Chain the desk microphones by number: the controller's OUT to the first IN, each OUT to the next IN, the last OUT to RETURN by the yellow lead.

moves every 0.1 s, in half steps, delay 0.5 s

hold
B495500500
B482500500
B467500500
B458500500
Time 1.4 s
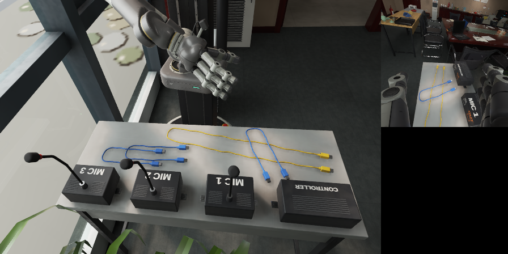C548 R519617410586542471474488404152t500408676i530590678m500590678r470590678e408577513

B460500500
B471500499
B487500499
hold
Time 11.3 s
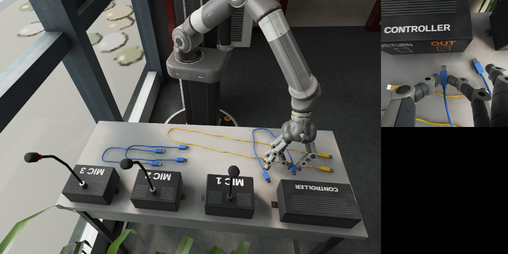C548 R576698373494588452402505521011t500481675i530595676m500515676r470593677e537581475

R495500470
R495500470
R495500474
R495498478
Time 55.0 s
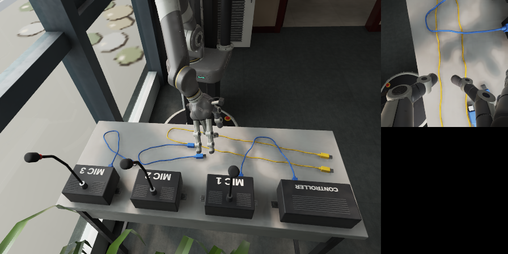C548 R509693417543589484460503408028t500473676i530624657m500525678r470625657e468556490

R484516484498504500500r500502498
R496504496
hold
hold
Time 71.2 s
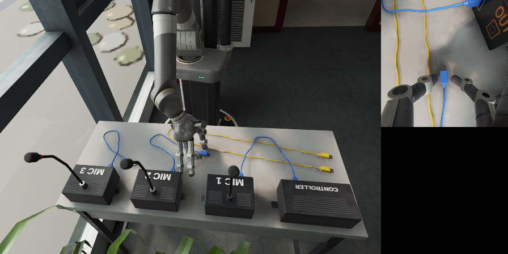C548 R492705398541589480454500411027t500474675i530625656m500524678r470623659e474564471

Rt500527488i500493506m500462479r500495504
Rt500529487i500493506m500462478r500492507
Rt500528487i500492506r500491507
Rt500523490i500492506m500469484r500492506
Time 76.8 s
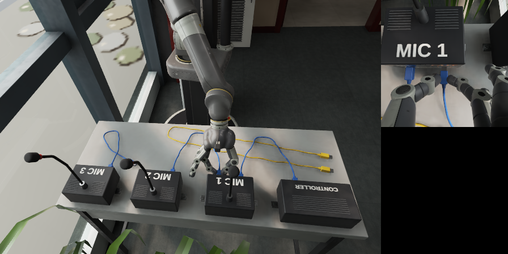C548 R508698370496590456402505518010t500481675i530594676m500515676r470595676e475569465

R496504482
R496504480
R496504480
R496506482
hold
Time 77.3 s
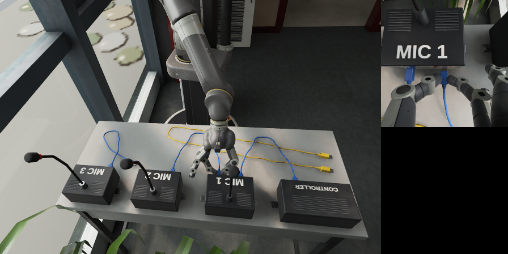C548 R508698370496589456402505518010t500482674i530594676m500515676r470595676e475569464

R497504488
R497502492
R498502498
R498500502
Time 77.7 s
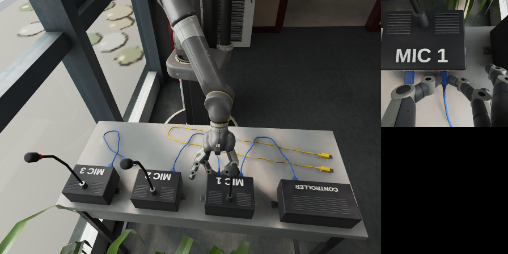C548 R507698368496590456402504518010t500482674i530594676m500515676r470595676e474570463

R500500504
R500500502t500525488m500462478
Rt500520491i500499501m500469484r500498501
Rm500470484
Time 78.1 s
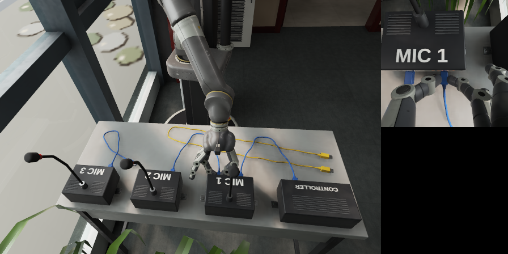C548 R507698368496590456402505518010t500482674i530594676m500515676r470595676e474570463

Rt500515494i500497501m500477490r500496501
Rt500511496m500483493r500498501
Rt500514495i500500499m500479491r500501500
Rt500509497i500501500m500487495r500501500
Rt500502499m500497499
Rt500499500m500501500r500499500
Rt500498500m500502500
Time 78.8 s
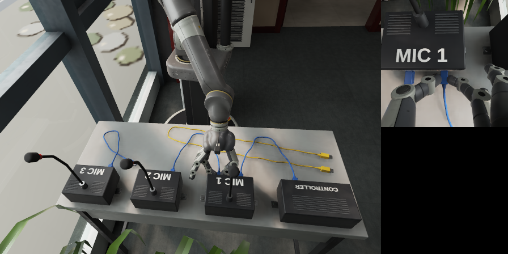C548 R507698368496589455402505518011t500481675i530592678m500515676r470591677e474570464

Rt500497500m500503500
Rt500496500m500503500
Ri500502499m500504500r500502499
Ri500513493r500514493
Rt500498500i500522487m500503500r500521489
Ri500524485m500503501
Rt500498501i500518488r500516490
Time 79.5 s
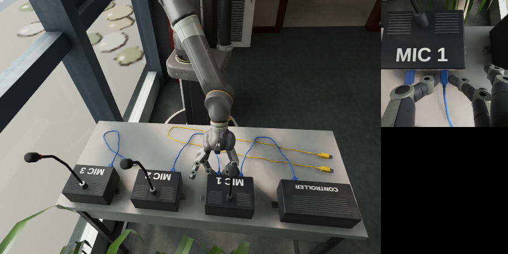C548 R507698368496589455402505518016t500479675i530592678m500518677r470592677e474570464

Ri500510492r500513490
R498492502i500506495r500510492
R495472513498500500500i500504497
R486460534496496500500i500502499r500505496
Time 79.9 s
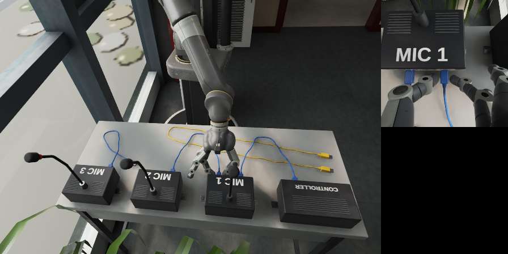C548 R507698368496589455402505518023t500475675i530604672m500522677r470604672e474570464

R469464564494490501500i500502499
R447478585492486501500
R431490586490484501500
R423498581492482501500i500502498
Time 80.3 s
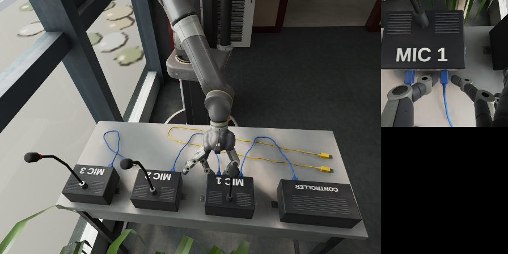C548 R507697369496589455402505518027t500474676i530621660m500524678r470620661e474570464

R420502572496480498500
R423502561498482498500e504482552
R439504543500488498500e506488532
R454506536502490500500
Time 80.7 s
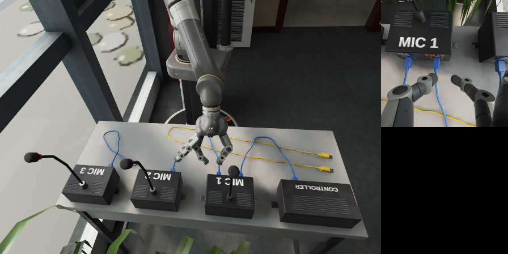C548 R500690381498587451401505511027t500473676i530623658m500524678r470624657e473560479

R457504531502492500500
R463504524502492498500
R464504522504494498500
R445500531506490497500
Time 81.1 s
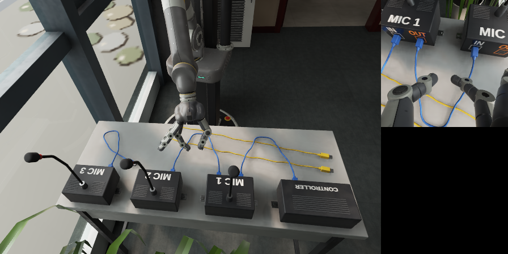C548 R484689396506584446400505498027t500473676i530623659m500524678r470625657e474553494

R418498542508484497500
R398496538509482495500
R390496523509480493500
R414512504509482495500
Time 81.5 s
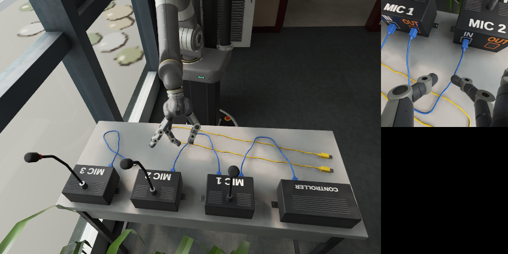C548 R475689402510585448401506490027t500473676i530623659m500524678r470625657e473552498

R452530485507488495500
R484528482504494498500
hold
hold
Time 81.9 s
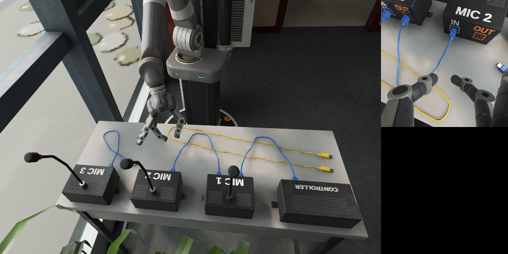C548 R458689410518587453402509481027t500473676i530623659m500524678r470625657e469552500

hold
R504502479
R509504457
R515506438
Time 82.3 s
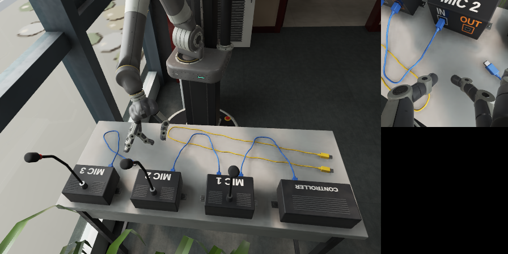C548 R446694408526588460405514471027t500473676i530623659m500524678r470625657e460557492

R516508432
R512520446
R506530465
R502528486
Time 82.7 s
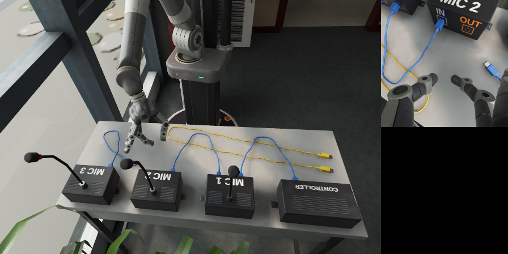C548 R447693407525588460405514471027t500473676i530623659m500524678r470625657e460557491

R502518498e498508486
Re503502494
R504506504
R513504511
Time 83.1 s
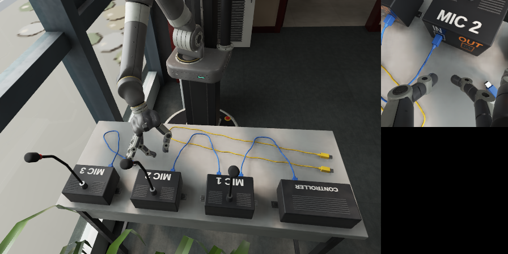C548 R450696394525588460405514471027t500473676i530623659m500524678r470625657e458561482

R527504521
R544502531
R559502539r500496503
R565502543r500496504
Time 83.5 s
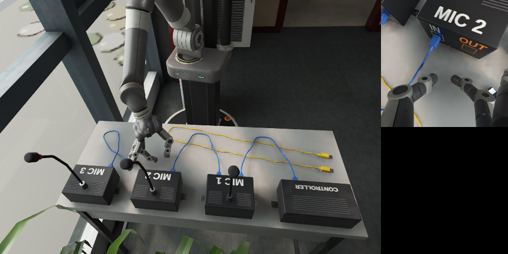C548 R450700392524588460405513471027t500473676i530623659m500524678r470626656e458563478

R561502539r500494505
R548502533r500494506
R535500524r500493506
R518496512r500493506
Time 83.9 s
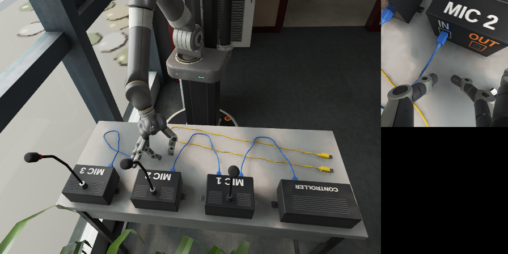C548 R457700397524588459405512471027t500473676i530623659m500524678r470628654e461560483

R506490503
R502482502r500495504
R496472500r500496503
R472470501500494500500r500502498
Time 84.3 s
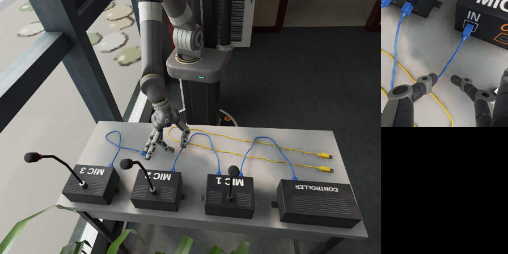C548 R468700404523588459405512471027t500473676i530623659m500524678r470627654e464558487

R446476500500488500500r500504497
R432486500498472502500
R428498500496458504500r500503498
R428502500494452505500
